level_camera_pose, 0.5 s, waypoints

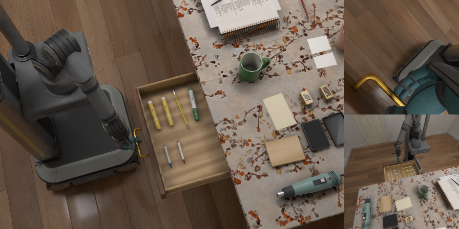R -198 1686 525, 65 74 18, -71 67 -21, 21, tips 13 24 104, 18 57 105, 5 57 105. Camera 2372, -4 94 35, 100 4 0
R450922381565574518429567479021t500500500i500500500m500500500

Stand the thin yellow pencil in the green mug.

R450905382537592511416538461025t500497500i500501500m498502500
